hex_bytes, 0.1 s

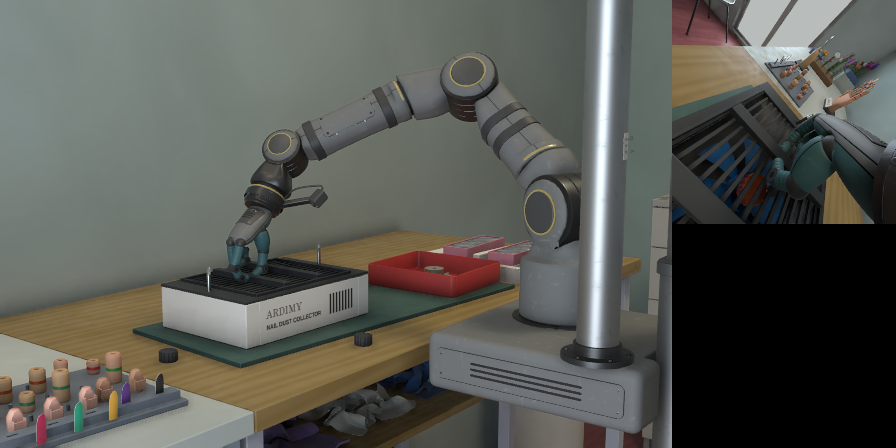R -138 307 1395, 0 100 1, -62 1 -79, 4, tips 15 26 91, 16 48 93, 5 38 53. Base. Camera 385, 0 15 99, 100 1 0

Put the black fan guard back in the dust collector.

8018088077F77FF806F0E7F46E28B67CE9068C1800800800800800800
